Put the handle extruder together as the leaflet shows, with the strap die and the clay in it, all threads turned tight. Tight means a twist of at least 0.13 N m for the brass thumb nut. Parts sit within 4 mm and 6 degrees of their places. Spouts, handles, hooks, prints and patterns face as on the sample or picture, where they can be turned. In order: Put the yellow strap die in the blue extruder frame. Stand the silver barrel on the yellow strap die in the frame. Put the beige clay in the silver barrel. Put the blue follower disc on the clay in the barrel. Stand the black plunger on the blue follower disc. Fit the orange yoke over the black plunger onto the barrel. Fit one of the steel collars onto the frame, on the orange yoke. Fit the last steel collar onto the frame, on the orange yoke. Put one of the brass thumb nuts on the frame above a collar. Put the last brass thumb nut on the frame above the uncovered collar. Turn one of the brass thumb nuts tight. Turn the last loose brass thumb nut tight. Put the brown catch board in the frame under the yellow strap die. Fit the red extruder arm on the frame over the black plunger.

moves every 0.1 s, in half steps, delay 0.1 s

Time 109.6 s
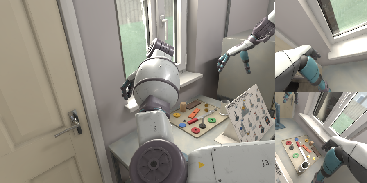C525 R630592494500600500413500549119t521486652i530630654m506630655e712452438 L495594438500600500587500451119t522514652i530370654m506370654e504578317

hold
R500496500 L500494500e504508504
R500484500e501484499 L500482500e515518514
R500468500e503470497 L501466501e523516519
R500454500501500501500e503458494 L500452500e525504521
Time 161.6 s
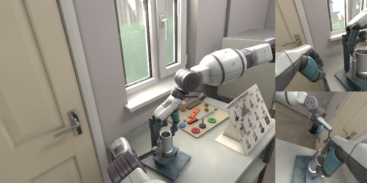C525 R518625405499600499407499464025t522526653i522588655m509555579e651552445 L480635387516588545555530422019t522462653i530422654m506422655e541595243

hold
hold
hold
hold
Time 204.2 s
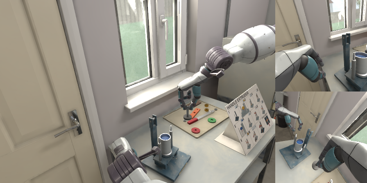C525 R545607431497600494404499527000t522544653i524570654m509556579e681530450 L480635387516588545555530422019t522462653i530422654m506422655e541595243

R433454436500490500500
R431454434498490501500
R430458435498490501500
R433468436500492500500
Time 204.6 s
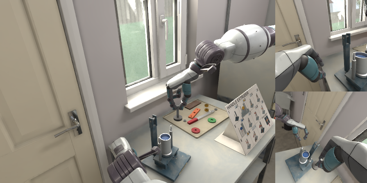C525 R530597417497600494402498520000t522544653i524570654m509556579e666537450 L480635387516588545555530422019t522462653i530422654m506422655e541595243

R443498446500494500500
R456530456e444526490
R475554474500498500500e468524492
R490556490e487522493
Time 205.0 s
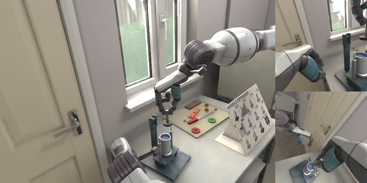C525 R518601405498600494401499516000t522544653i524570654m509556579e653542448 L480635387516588545555530422019t522462653i530422654m506422655e541595243

R499546498e499516496
R500528500
R501514502
R502508499
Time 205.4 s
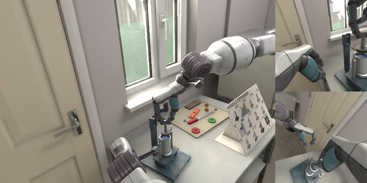C525 R518608405498600494401499516000t522544653i524570654m509556579e653545447 L480635387516588545555530422019t522462653i530422654m506422655e541595243

hold
hold
hold
hold
